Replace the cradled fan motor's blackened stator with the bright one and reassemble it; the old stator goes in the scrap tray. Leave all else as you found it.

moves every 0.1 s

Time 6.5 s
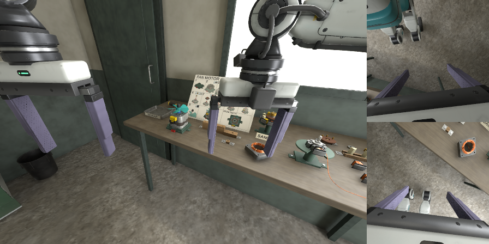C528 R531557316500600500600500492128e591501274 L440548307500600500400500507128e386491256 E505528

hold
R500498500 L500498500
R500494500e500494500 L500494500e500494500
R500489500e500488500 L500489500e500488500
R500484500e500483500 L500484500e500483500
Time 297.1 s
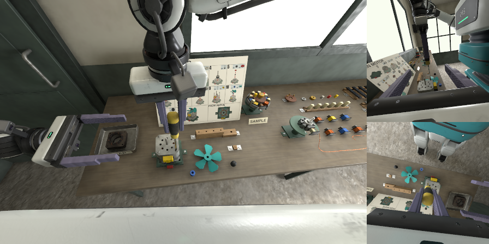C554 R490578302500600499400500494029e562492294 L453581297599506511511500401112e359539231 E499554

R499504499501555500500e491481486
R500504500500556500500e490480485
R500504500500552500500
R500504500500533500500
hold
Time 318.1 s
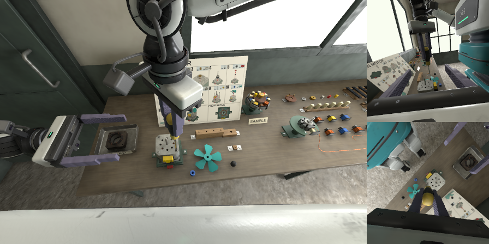C554 R489579302500600500435500576029e561491293 L453581297599506511511500401112e359539231 E499554

R501500500500496500500
R501497500500488500500
R501496500500469500500
R500498500500451500500
R500500501500443500500
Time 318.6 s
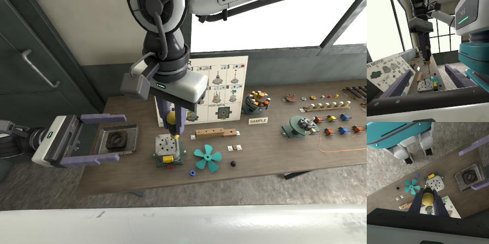C554 R490578301500600499413500549029e563495296 L454581297599506511511500401112e359539231 E499554

R500500501500442500500
R501500500500442501500e504514507
R501500500500442501500
R500500501500441501500
R500500501500441500500
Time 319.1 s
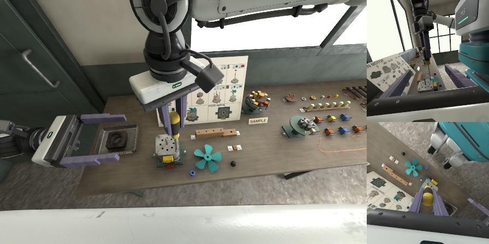C554 R490578302500600499425499434029e565504300 L453581297599506511511500401112e359539231 E499554

R500500501500442500500
R499500500500442500500
R499500500500441500500e500511504
R499500500500441501500
R500499500500441501500
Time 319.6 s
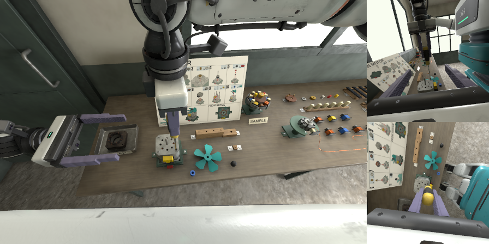C554 R490578302500600499526499403029e565512303 L454581297599506511511500401112e359539231 E499554

R500500500500441500500
R499500500500442500500
R499500500500442500500e498509503
R499500500500441500500
R500500500501441500500
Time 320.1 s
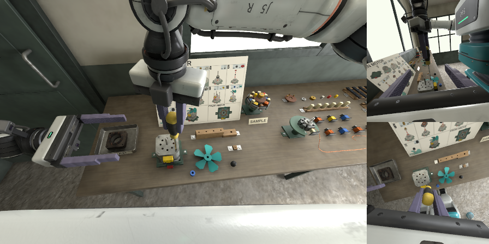C554 R489578302500600499598500482029e564518305 L453581297599506511511500401112e359539231 E499554

R500500499500441500500
R500500499500443500500
R499503500500454500500
R500506500500471500500
R500504500500506500500e502497499
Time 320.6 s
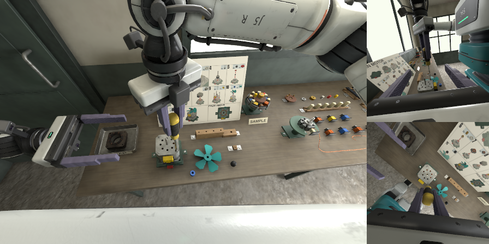C554 R489579302500600500575500566029e563523306 L453581297599506511511500401112e359539231 E499554

R500503500500540500500
R500503500500555500500
R501503500500558500500
R501503501500559500500
R501503501500559500500
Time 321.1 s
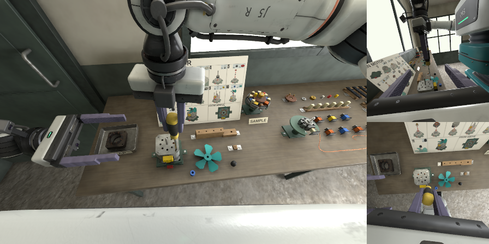C554 R489579302500600500598500479029e564518305 L453581297599506511511500401112e359539231 E499554

R501503500500558500500
R501503500500558500500
R500503500500559500500e503488497
R500503500500559500500
R500503500500558500500
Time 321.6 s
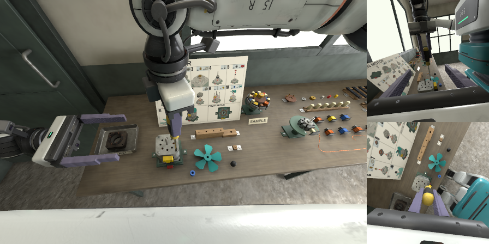C554 R490579302500600499527499404029e565513304 L453581297599506511511500401112e359539231 E499554

R500503500500558500500
R500503500500559500500
R500503500500559500500e501485494
R500503500501558500500
R500503499501558500500
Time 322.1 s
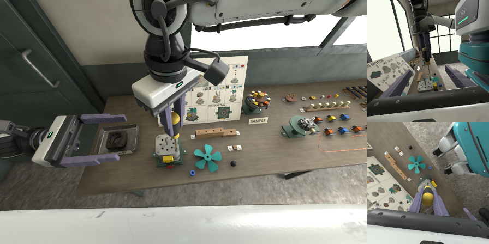C554 R490579302500600499427499432029e565506301 L453581297599506511511500401112e359539231 E499554

R500503500500559500500
R500503500500559500500
R500503500500558499500
R499503500500558499500e495482491
R500503500500559499500
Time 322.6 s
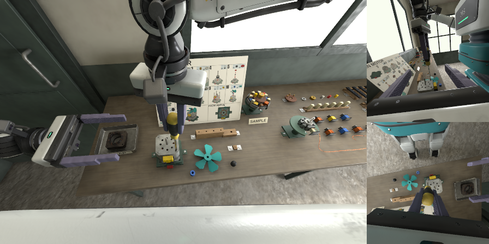C554 R490579302500600499403500522029e563498297 L453581297599506511511500401112e359539231 E499554

R500503500500555499500
R500503500500534499500
R500503500500513500500
hold
hold
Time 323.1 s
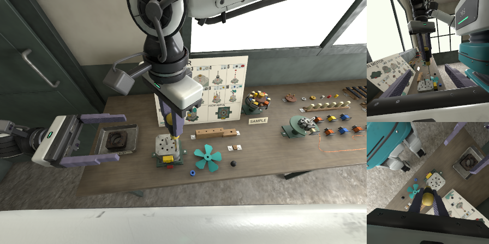C554 R489579302500600499435500576029e562493294 L453581297599506511511500401112e359539231 E499554

R501500500500496500500
R501497500500488500500
R501496500500469500500
R501498500500451500500
R500500500500443500500
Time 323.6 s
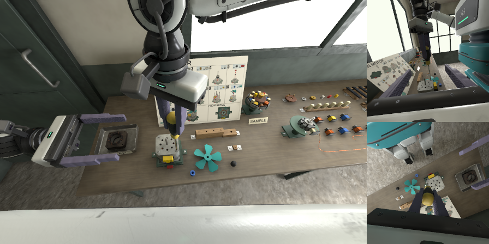C554 R490578301500600499408500539029e563497297 L453581297599506511511500401112e359539231 E499554

R500500501500442501500
R500500501500442501500
R501500500501442501500e502513506
R500500500501441500500
R500500500500441500500
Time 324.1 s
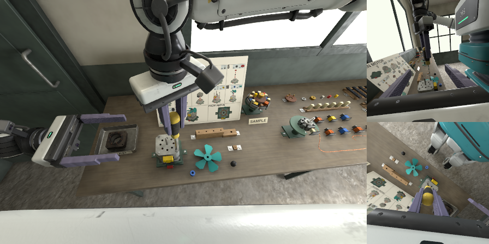C554 R490578302500600500425500434029e565506301 L453581297599506511511500401112e359539231 E499554

R500500501500442500500
R500500501500442500500
R499500500500441500500e500511504
R499500500500441500500
R499500500500441500500
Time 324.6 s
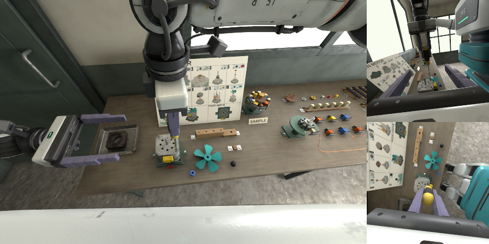C554 R490579302500600500515500401029e565513303 L453581297599506511511500401112e359539231 E499554

R500500500500441500500
R500500500500442500500
R499500500500442500500
R499500500500441500500e497508502
R499500500500441500500
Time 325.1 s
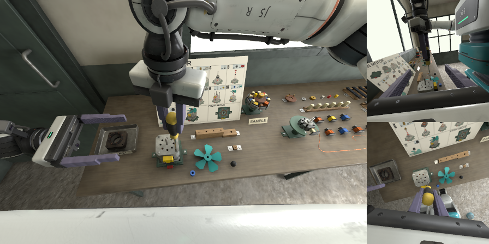C554 R489579302500600500598500482029e564519305 L454581297599506511511500401112e359539231 E499554

R500499500500441500500
R500500499500443500500
R500503499500454500500
R500506500500471500500
R500504500500506500500
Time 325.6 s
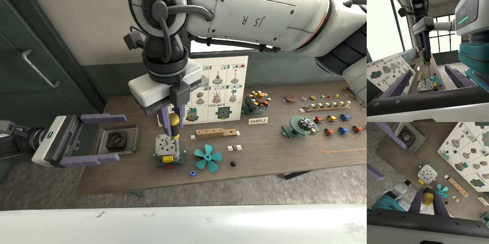C554 R489579302500600500575500566029e563524306 L454581297599506511511500401112e359539231 E499554

R500503500500540500500e502494499
R500503500500555500500
R500503501500558500500
R501503501499558500500
R501503501500559500500
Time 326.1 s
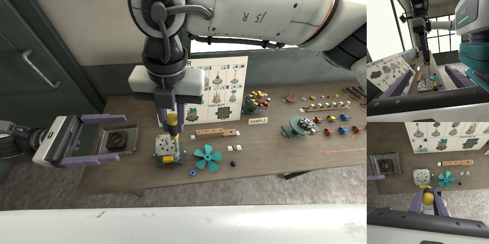C554 R489580302500600499598500480029e564521306 L453581297599506511511500401112e359539231 E499554

R501503500500559500500e503489497
R501503500500558500500
R500503500500558500500
R500503500500559500500
R500503500500559500500
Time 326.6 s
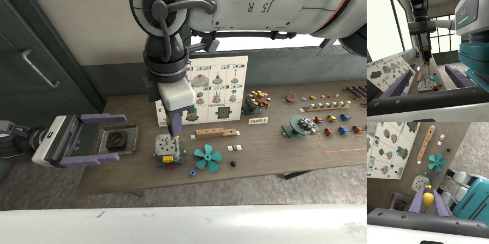C554 R490579302500600499527499404029e565515304 L453581297599506511511500401112e359539231 E499554

R500503500500559500500e502487496
R500503500500558500500
R500503499500558500500
R500503499501559500500
R500503500500559500500
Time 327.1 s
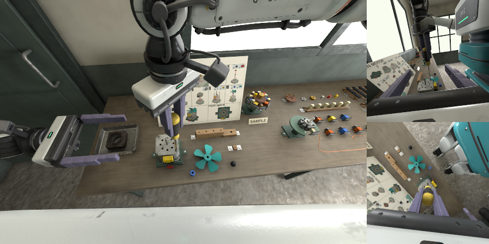C554 R490580302500600499427500432029e565508302 L453581297599506511511500401112e359539231 E499554

R500503500500558500500
R500503500500558499500e498484493
R500503499500559499500
R500503499500559499500
R500503500500559499500
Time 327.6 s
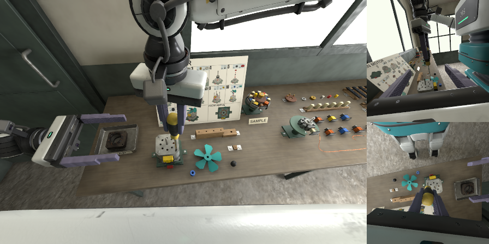C554 R490579302500600499406500533029e564500298 L454581297599506511511500401112e359539231 E499554

R500503500500555499500
R500503500500535500500
hold
R500503500500504500500
hold
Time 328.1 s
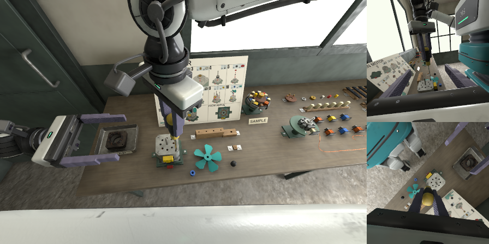C554 R489579301500600500434500575029e563496296 L453581297599506511511500401112e359539231 E499554

hold
R501500500500497500500
R501497500500489500500
R501496500500470500500
R501498500500451500500
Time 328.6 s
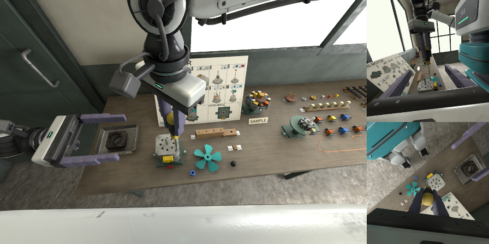C554 R490578301500600500418500558029e564497297 L453581297599506511511500401112e359539231 E499554

R500500500500443500500
R500500501500442500500e502513507
R500500501500442500500
R500500501500444501500
R500503500500454501500
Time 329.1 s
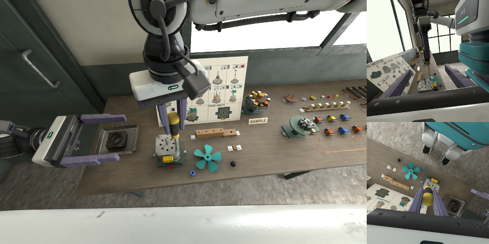C554 R490579302500600500411500454029e565506301 L453581297599506511511500401112e359539231 E499554

R501506500500470500500
R500504500500506500500
R500503500500540500500
R500503500500556499500
R500503500500555499500e497484493
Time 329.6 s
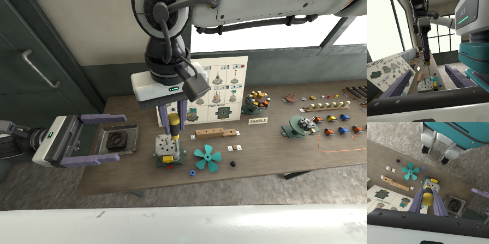C554 R490580302500600499403499476029e565505301 L453581297599506511511500401112e359539231 E499554

R500503500500536499500
hold
R500503500500505500500
hold
R501502500500502500500
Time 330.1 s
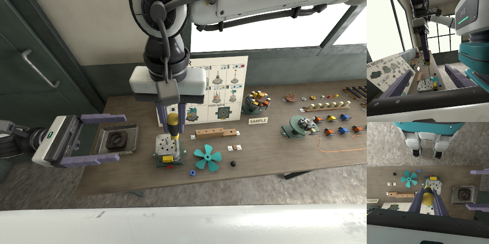C554 R490580302500600499400500505029e564502299 L453581297599506511511500401112e359539231 E499554

R501495500500496500500
R501489501500487500500
R500490503500469500500
R499496505500452500500
R499500508500445500500
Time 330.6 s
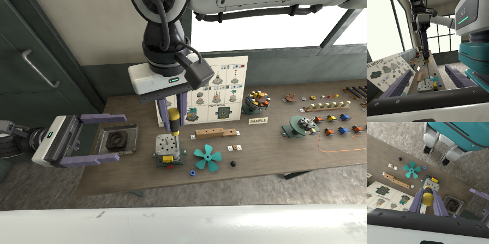C554 R490576303500600499413500451029e565505300 L453581297599506511511500401112e359539231 E499554

R498500511500444501500
R498500515500444501500
R498500516501443500500
R498500517501443500500e496511504
R498500517500443500500e496509503
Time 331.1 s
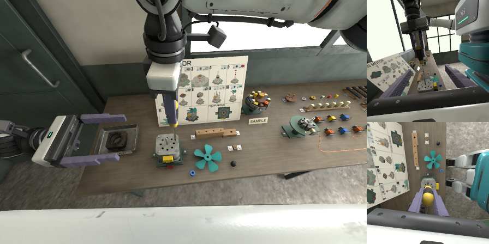C554 R489576312500600499502499400029e564513304 L454581297599506511511500401112e359539231 E499554

R498500516500443501500e496510503
R498500514500444501500e496510503
R498500511501444500500e496510503
R498500508501443500500e497507502
R498500504500443500500
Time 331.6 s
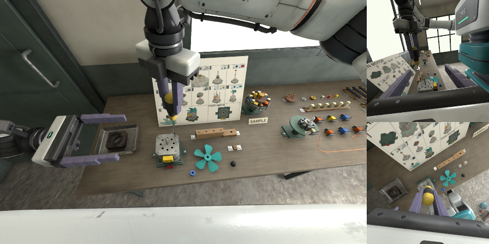C554 R488576318500600500589500455029e561518305 L453581297599506511511500401112e359539231 E499554

R499500501500443500500
R500500500500443500500
R500500500500444500500
R500500499500444500500
R500500499500447501500
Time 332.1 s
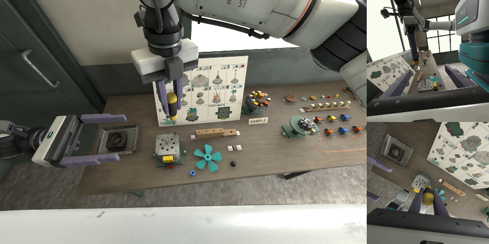C554 R488576318500600499582500557029e560522306 L453581297599506511511500401112e359539231 E499554

R500500500500467500500
R500500500500489500500
hold
R500499500500500500500
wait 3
R500501500
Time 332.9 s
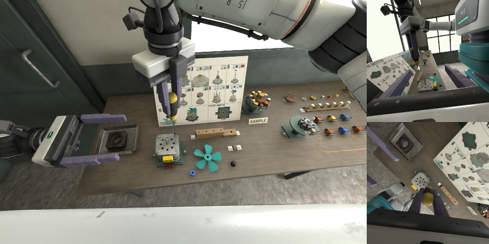C554 R488576318500600499570501571029e560523306 L454581297599506511511500401112e359539231 E499554

R501503500501500500500
R501506500
R500508500500504500500
R500506500500523500500
R500505500500544500500
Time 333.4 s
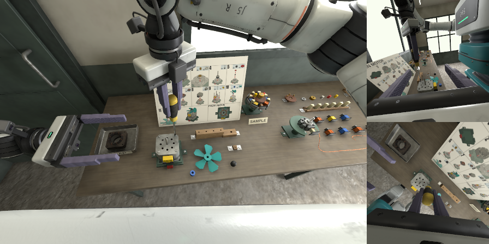C554 R488578318500600500580500560029e561524306 L453581297599506511511500401112e359539231 E499554

R500505501500553500500
R500505501500555501500
R501505500500556501500e503495499
R500505500500556501500e504492498
R500505500500556500500e502496499
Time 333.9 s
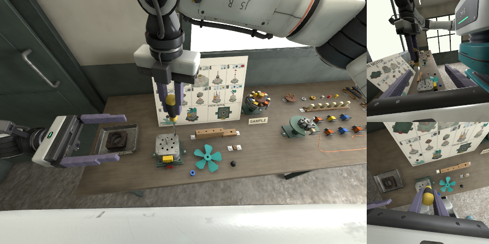C554 R488578318500600500593500462029e561520306 L453581297599506511511500401112e359539231 E499554

R500505500500556500500e502496499
R500505500500556501500
R500505500500556501500
R500505500500556501500
R500505500500556501500
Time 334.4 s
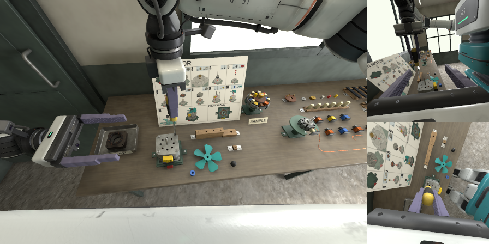C554 R488578318500600500523500403029e562517305 L453581297599506511511500401112e359539231 E499554

R500505500500555501500
R499505500500555500500
R499505500500556500500
R499505500500556500500
R500505500501556501500
